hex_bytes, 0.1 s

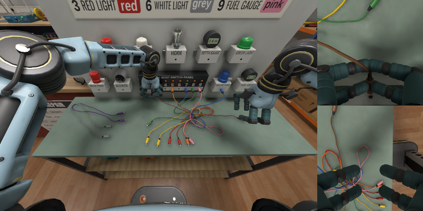R 318 329 242, 0 100 -1, -8 0 -100, 26, tips 19 -21 109, 19 21 109, -19 21 109, -19 -21 109. L -38 397 421, 0 100 7, -100 0 2, 0, tips 19 3 109, 19 -7 110, -19 -9 107, -19 9 107. Base. Head 0 48. Camera 503, 0 75 67, 100 0 0

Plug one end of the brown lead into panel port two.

7FF8097FC800800800C5A8008008008008008008008008008008008007D0801808800800800FFF800800800800800800800800800800800800800800800800800
